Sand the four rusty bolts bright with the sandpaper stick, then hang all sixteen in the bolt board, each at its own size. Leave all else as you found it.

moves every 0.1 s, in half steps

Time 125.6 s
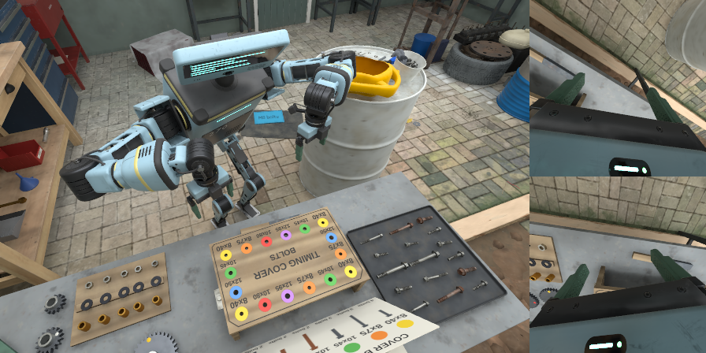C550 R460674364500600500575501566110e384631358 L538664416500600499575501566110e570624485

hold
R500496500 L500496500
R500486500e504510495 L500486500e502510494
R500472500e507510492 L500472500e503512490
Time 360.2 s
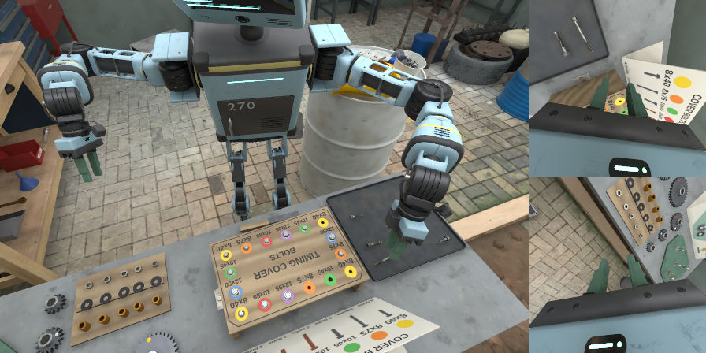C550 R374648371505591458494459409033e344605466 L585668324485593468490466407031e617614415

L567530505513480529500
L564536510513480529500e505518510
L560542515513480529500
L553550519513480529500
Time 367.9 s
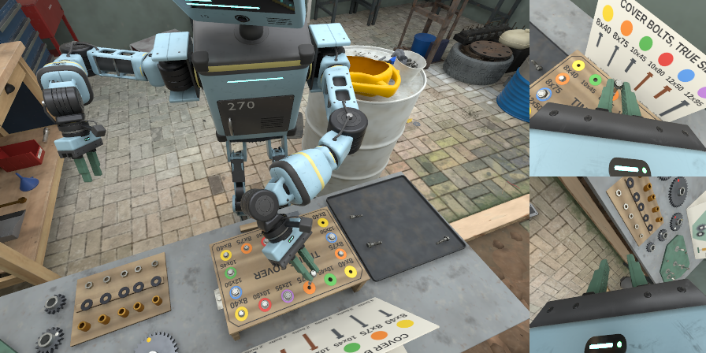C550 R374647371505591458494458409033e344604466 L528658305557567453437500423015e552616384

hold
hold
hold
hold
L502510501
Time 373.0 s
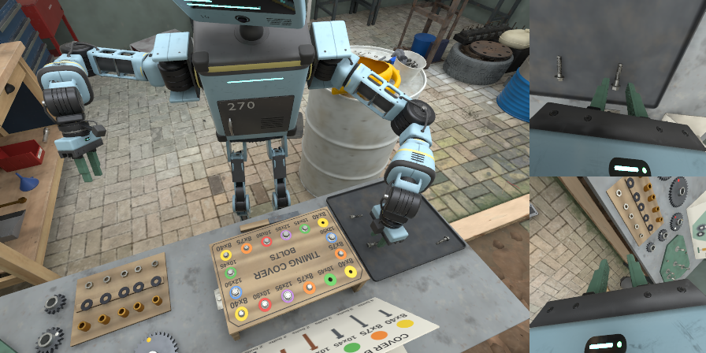C550 R374648371505591458494459409033e344604466 L590699348501600500526500403030e615635420

L498534501
L498532499499502502500
L499528502
L499522502
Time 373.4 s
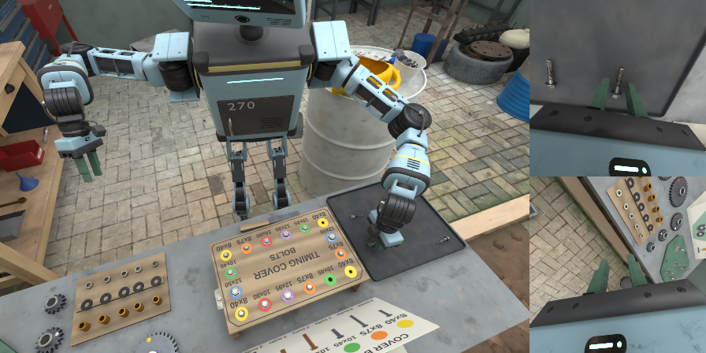C550 R374648371505591458494459409033e344604466 L589707348500600500524500403030e614638420

L500510500
L500504500
hold
L500502500500500500470
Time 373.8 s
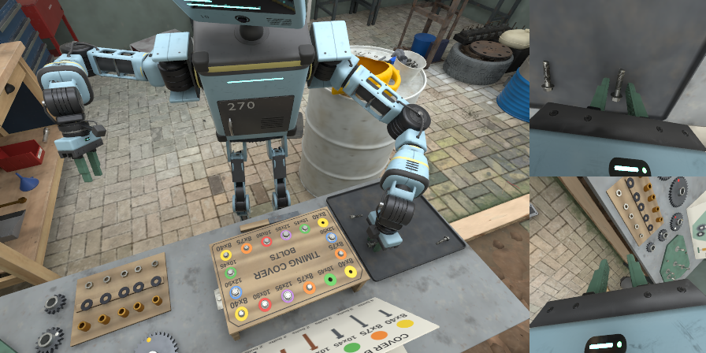C550 R374648371505591458494459409033e344604466 L589708348500600500524500403030e614639420

hold
hold
hold
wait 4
L500496500
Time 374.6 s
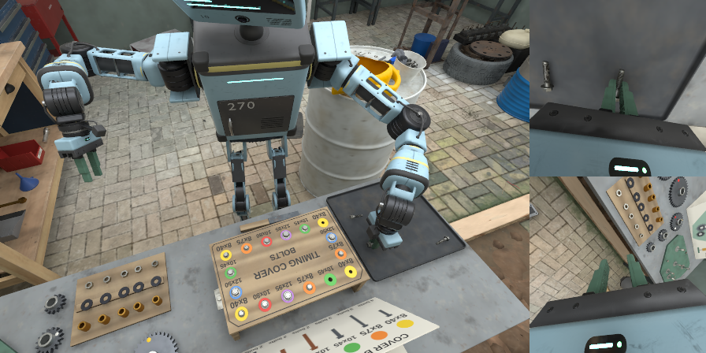C550 R374648371505591458494459409033e344604466 L589708348500600500524500403008e614639420

L500490500500502500500
L500482500500508500500
L500478500500516500500
L502474501500524500500
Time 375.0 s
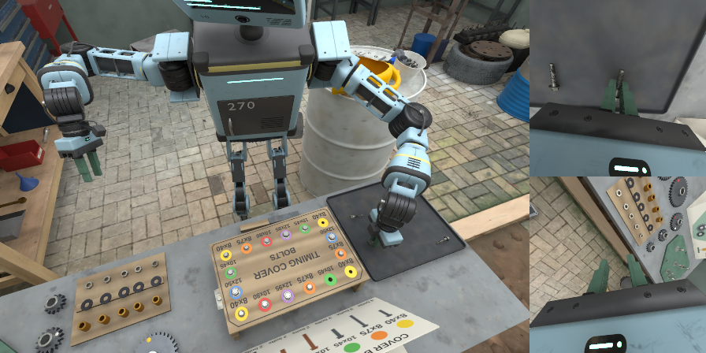C550 R374648371505591458494459409033e344604466 L589704348500600500516500401008e615637420

L504472501500532500500
L503472503502536501500
L503474505502536501500
L505474506500536500500
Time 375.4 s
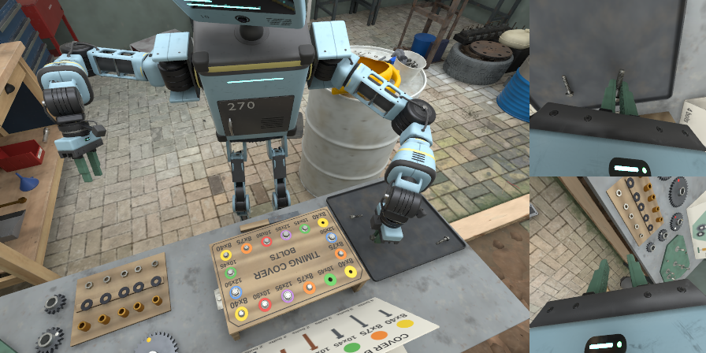C550 R374648370505591458494459409033e344604466 L590698349500600500489500401008e616634420

L506476508499536502500
L509478511501536502500
L511480514502536501500
L512488516500536500500
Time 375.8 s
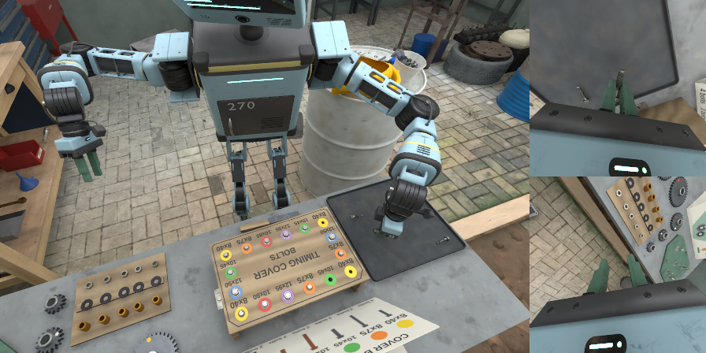C550 R374648371505591458494459409033e344604466 L592694351500600501462501407008e619632422

L513500518500536500500
L511514518500536500500
L511520514499534502500
L507524510501536502500
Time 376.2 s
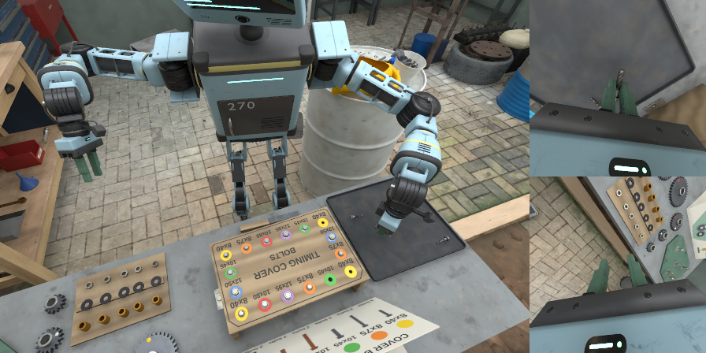C550 R374648371505591458494459409033e344604466 L594697355499600501439500421008e621632426

L506524508502536501500
L505526506500536500500
L505526506500536500500
L503526503500534500500
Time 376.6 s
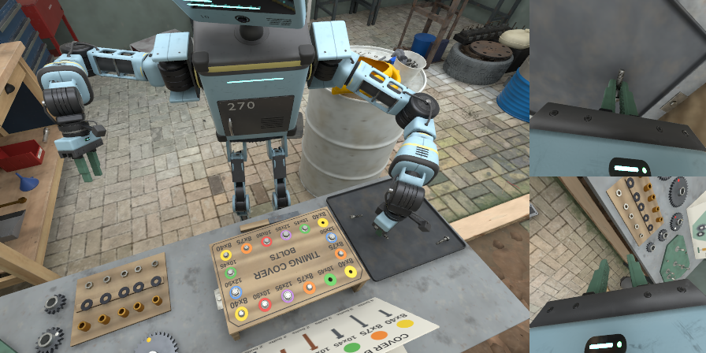C550 R374648371505591458494459409033e344604466 L595702356500600501420501440008e621633427

L501526502499534502500
L501524502499534502500
L500522500500532500500
L500514500500524500500
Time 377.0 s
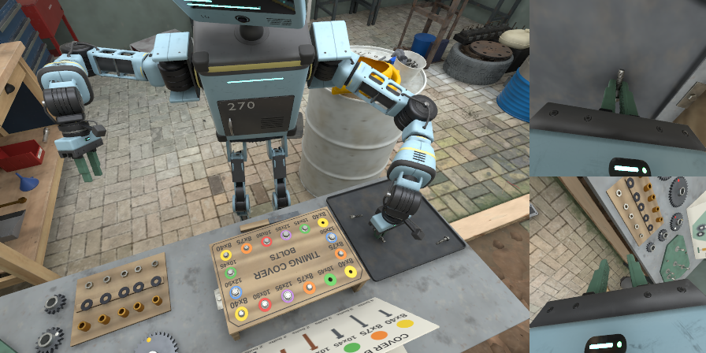C550 R374647371505591458494459409033e344604466 L596707356499600501409500460008e620635426

L500508500500516500500
hold
L500502500500502500500
hold
hold
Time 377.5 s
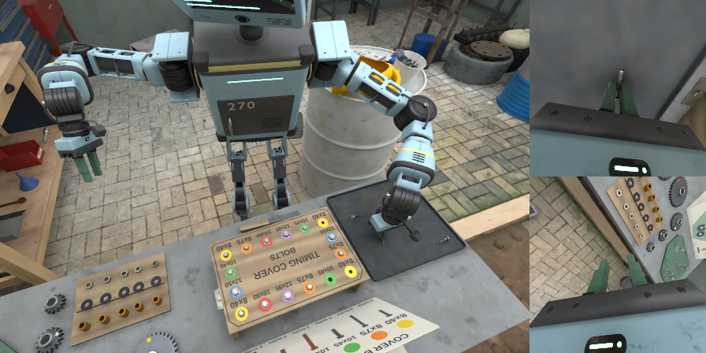C550 R374648371505591458494459409033e344604466 L596708356500600501406500466008e620635426

L500500500500500500512
hold
hold
hold
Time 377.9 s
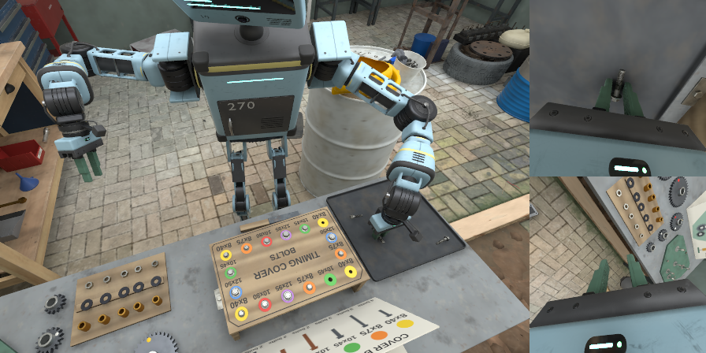C550 R374648371505591458494459409033e344604466 L596708356500600501406500466020e620635426

L498498499
L498494499
L498488501500498500500
L496480505500492500500
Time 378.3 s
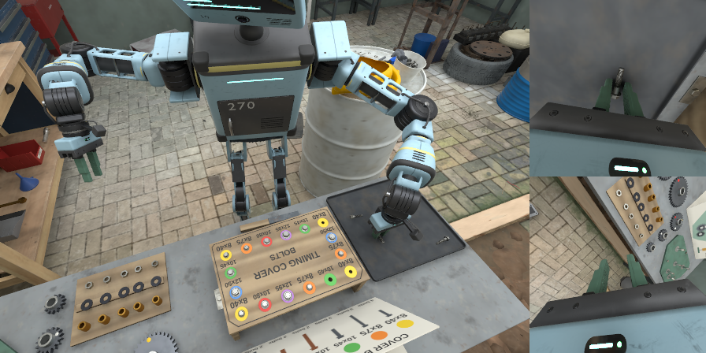C550 R374648370505591458494459409033e344604466 L595706356500600501406500465020e620635427

L493476508500484500500
L491476510500474500500
L490478514500466500506
L487480515500464500500
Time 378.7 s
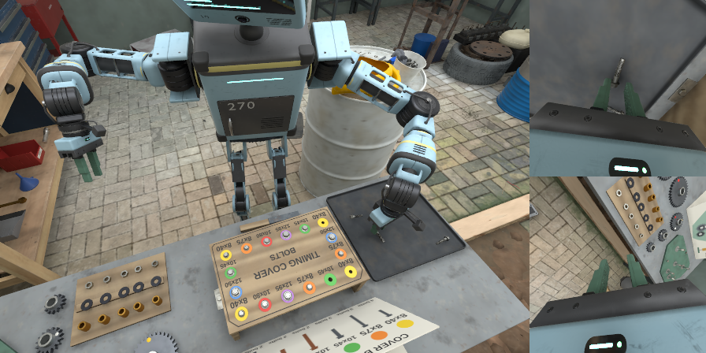C550 R374648371505591458494459409033e344604466 L593702358499600501414500449025e622633428

L487482515501464498500e507488506
L487482515501462498500
L485480516500462500500
L484484518500464500500
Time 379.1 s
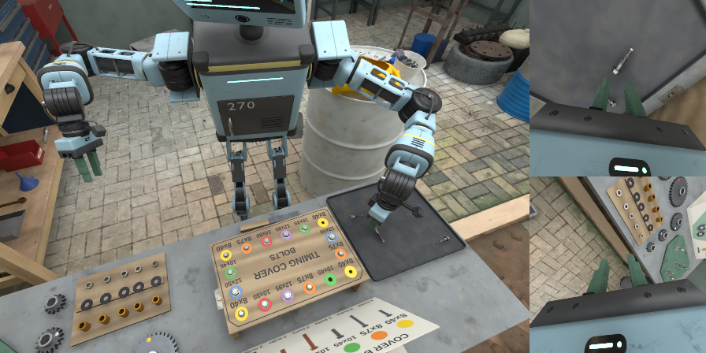C550 R374648371505591458494459409033e344604466 L590697362500600501434500425026e623631430

L484484518500464500500
L484486518500464500500
L484488518500464500500
L484488518500464500500
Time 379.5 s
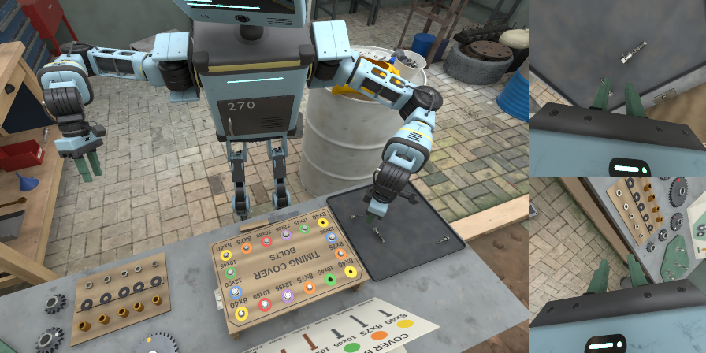C550 R374648371505591458494459409033e344604466 L586694366499600500456500410026e625631433

L482490520500464500500
L481492522501464498500
L481498522501464498500
L482502520500462500500
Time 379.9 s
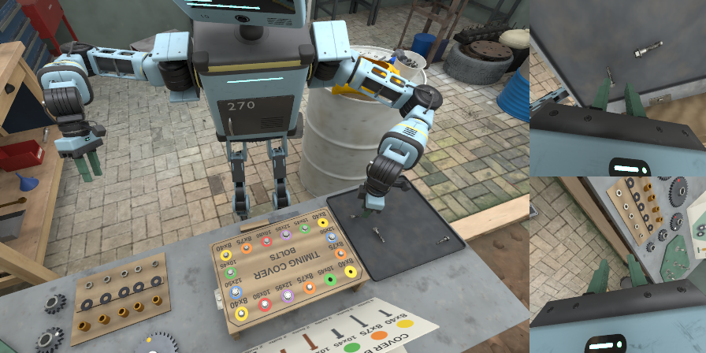C550 R374648371505591458494459409033e344604466 L582693371500600500482500402026e625631434

L484508518500464500500
L487514517500464500500
L488520511500464500500
L494522507500466500500
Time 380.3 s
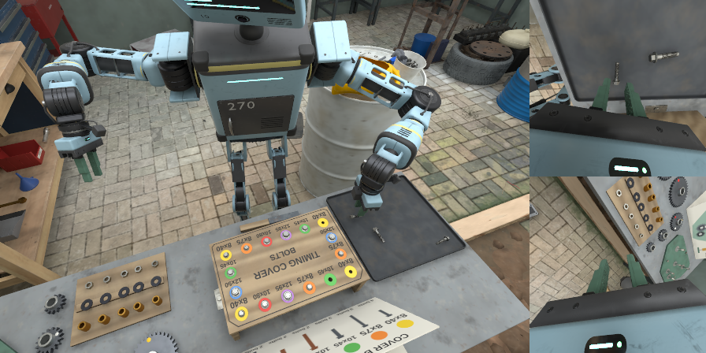C550 R374648371505591458494459409033e344604466 L580697374500600500510500400026e625633436

L497518503500472500500e498502499
L499512502500480500500
L500506500500488500500
hold
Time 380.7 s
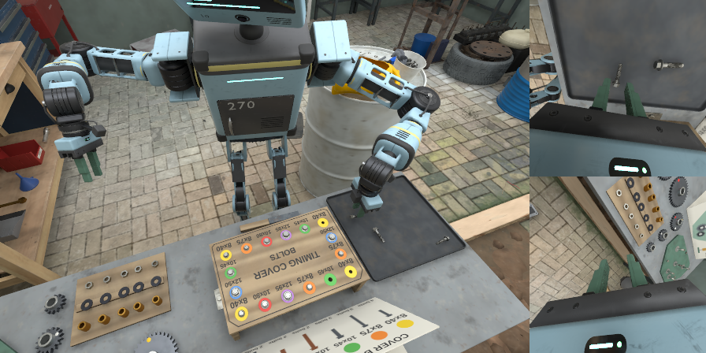C550 R374648371505591458494459409033e344604466 L580699374500600500523500403026e625633436

hold
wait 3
L500514500
L499528502
L499534502
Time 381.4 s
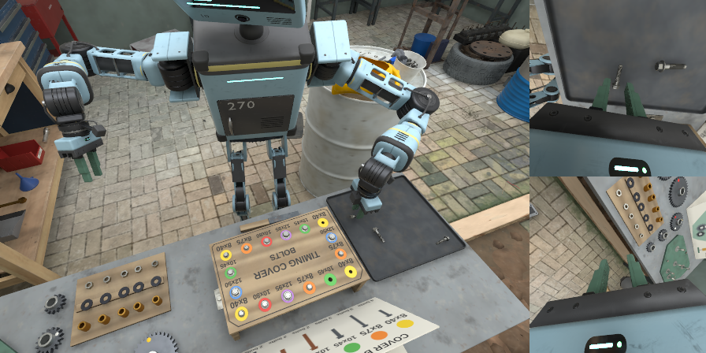C550 R374648371505591458494459409033e344604466 L580702374500600500523500403026e625634436

L500532500
L502528501
L501520502
L500512500
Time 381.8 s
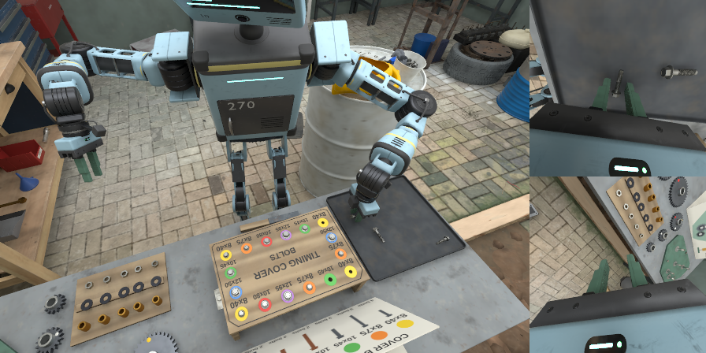C550 R374648371505591458494459409033e344604466 L580708375500600500523500403026e624637436

L498506499
hold
hold
L500500500501500498474
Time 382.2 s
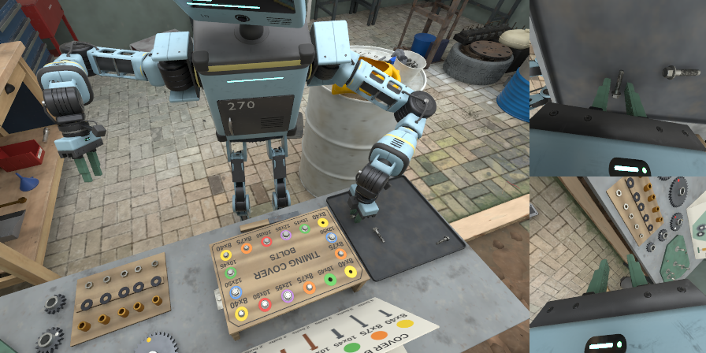C550 R374648371505591458494459409033e344604466 L580708374500600500523500403026e624637436

hold
hold
hold
hold
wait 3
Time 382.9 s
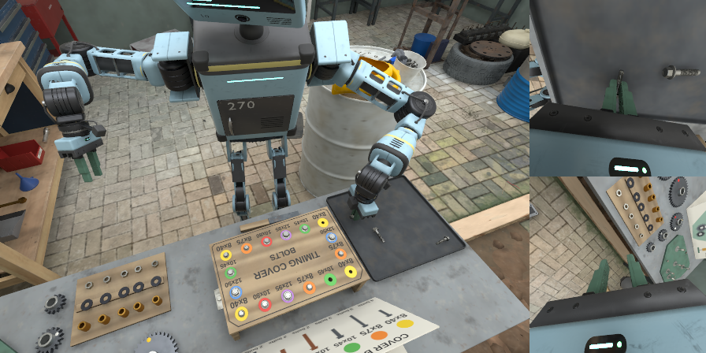C550 R374648371505591458494459409033e344604466 L579708374501600500523500403006e624637435

L500496500
L500492500
L500486500500506500500
L500480500500516500500
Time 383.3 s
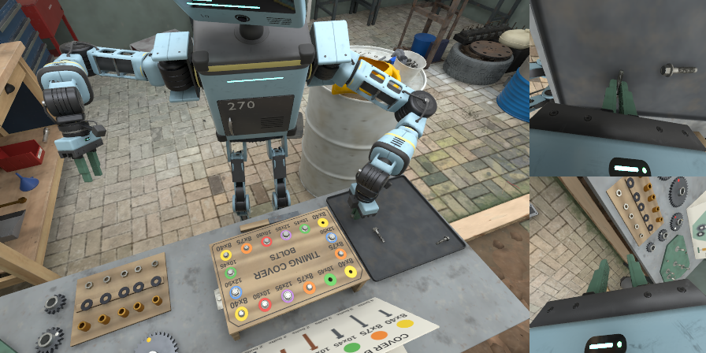C550 R374648371505591458494459409033e344604466 L580706374501600500520500402006e624637435

L500476500500526500500
L500474500500532500500
L501474498500534500500
L499474498500536500500
